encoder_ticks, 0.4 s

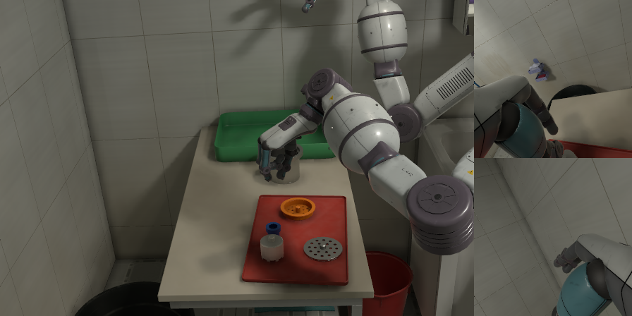R joints 52 -2 25 126 14 -90 40, 704 -336 536, 74 52 -42, 66 -70 28, 119, tips 21 -14 152, 30 130 154, 6 130 155. L joints 66 42 -60 115 25 -104 90, 697 194 219, 14 0 -99, -80 -60 -11, 3, tips 21 -41 153, 24 -74 154, 8 -54 92. Torso joints 554. Camera 479 1486 947, 21 -86 -46, -98 -20 -7
2641,2029,2337,3487,2207,1020,2501,119,21,-14,152,30,130,154,6,130,155,2801,2529,1369,3353,2330,868,3068,3,21,-41,153,24,-74,154,8,-54,92,554

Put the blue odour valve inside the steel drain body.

2639,2028,2337,3487,2207,1020,2501,119,21,-14,152,30,130,154,6,130,155,2782,2480,1310,3271,2285,914,3046,3,22,-41,153,24,-75,155,8,-54,93,555
